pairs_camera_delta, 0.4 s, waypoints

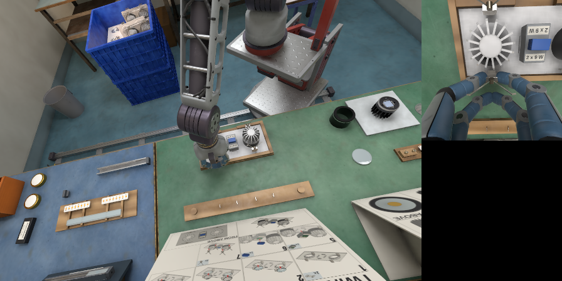R 17 66 656, 17 46 87, 97 -22 -7, 12, tips 19 -13 146, 18 14 145, -18 5 145, -18 -4 145. Base. Camera 655, -17 -46 -87

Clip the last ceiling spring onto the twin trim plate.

position x=+1 y=+2 z=+3 grip=-12 thumb thumb_x=+0 thumb_y=+32 thumb_z=-20 index index_x=+1 index_y=-44 index_z=-30 middle middle_x=+0 middle_y=-40 middle_z=-33 ring ring_x=+0 ring_y=+39 ring_z=-33 | base forward=+0 left=+0 turn_left=+0.0
